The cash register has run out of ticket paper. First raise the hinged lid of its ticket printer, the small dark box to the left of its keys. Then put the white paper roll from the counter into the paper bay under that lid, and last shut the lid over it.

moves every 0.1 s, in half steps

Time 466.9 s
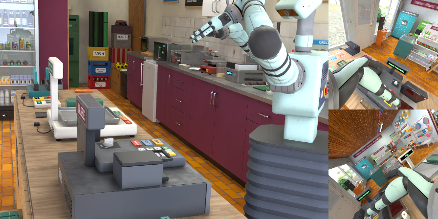C512 R545516734473512405404505528081t513490603i518589604m503590605e634551799 L528513618431557545538476589080t513510603i518411604m503411605e570515554

R502500499 L502500499
L500500500
L498504501502500499500
L492510501504502499500
L484518502507504497500
L478526504513504495500
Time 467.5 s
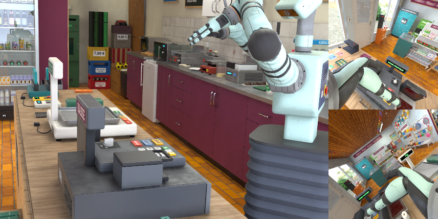C512 R546516734473512405404505528081t513490603i518589604m503590605e634551799 L526515618432556547538472588080t513510603i518411604m503411605e570517554

L475534507518504491500
L473542512522506490500
L473550519530508489500e498546484
L473558525541510484500e506552481
L478564532552510478500e506558483
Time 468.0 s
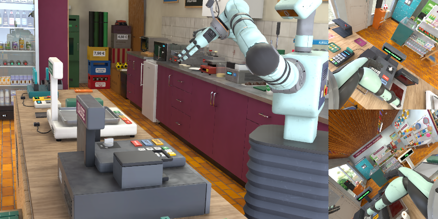C512 R545516734473512405404505528081t513490603i518589604m503590605e634551799 L518528623441548565539447575080t513510603i518411604m503410605e569527550

L487566539562506472500e508564482
L494564545573502466500e513568482
L501558547583498460500e520574484
L507546547593492452500e528574483
L509534540602486442500e534576487
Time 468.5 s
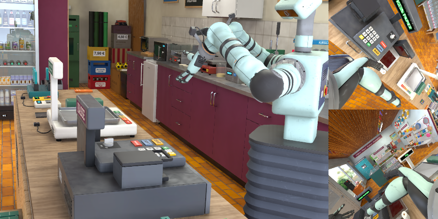C512 R545516734473512405404505528081t513490603i518589604m503590605e634551799 L517543637450509586512402517080t513510603i518411604m503410605e573545546

L506520528609480433500e543576488
L500510511614474427500e551574489
L488502490616470422500e555568494
L477502468619466419500e561570498
L468508444619462419500e566564501
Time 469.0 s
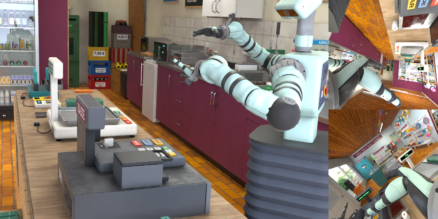C512 R545516734473512405404505528081t513490603i518589604m503590605e634551799 L513544636420472553464452420080t513510603i518411604m503410605e587564543

L462520422618458421500
L462538405617456424500
L468556392612454430500
L476572385604450437500e570538514
L488586385597448444500e567526513
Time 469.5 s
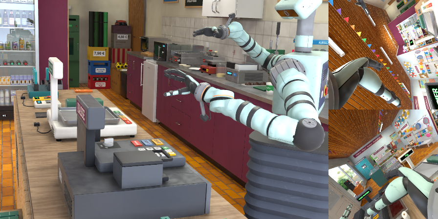C512 R545516734473512405404505528081t513490603i518589604m503590605e634551799 L503558608401511498509564423080t513510603i518411604m503410605e606578546

L503592390587448454500e563522515
L518594399577448460500e557518515
L529592412565452467500e551514515
L534584427553456471500e544510513
L536570442543460477500e535510513
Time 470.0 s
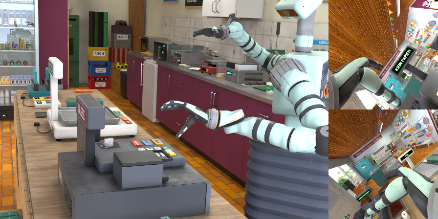C512 R546516734473512405404505528081t513490603i518589604m503590605e634551799 L509584582418553479555583494080t513510603i518411604m503410605e621582550

L532558454534468483500e528508513
L526544467523476487500e521506509
L518526480514484491500e513502506
L509512490507492495500e505502502
L503504497502496499500
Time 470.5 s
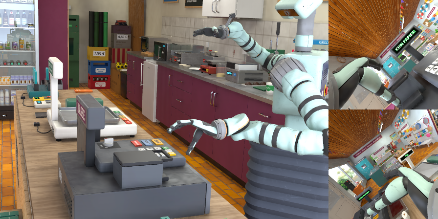C512 R546516734473512405404505528081t513490603i518589604m503590605e634551799 L516594574429566476562575521080t513510603i518411604m503410605e626583552

hold
hold
hold
L497502499t500495501i500505501m500506500
L495504498t500489501i500511501m500511500
L495506498t500489501i500512501m500512500
